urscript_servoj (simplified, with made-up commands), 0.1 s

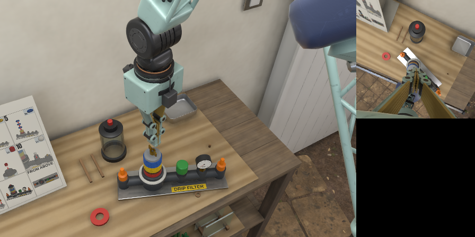R joints -15 27 129 -1 25 -1, 580 145 1062, 0 0 -100, 29 -96 0, 0. Torso joints 221. Base. Camera 42 434 1805, 56 -38 -73, -51 -86 5
servoj([-0.2604, 0.4637, 2.2482, -0.0091, 0.4280, -0.0217])
rq_move(255)
set_torso([0.221])
set_base([0.000, 0.000, 0.0000])

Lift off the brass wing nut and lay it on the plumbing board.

servoj([-0.2772, 0.4599, 2.2564, -0.0048, 0.4264, 0.1333])
rq_move(203)
set_base([0.000, 0.000, 0.0001])
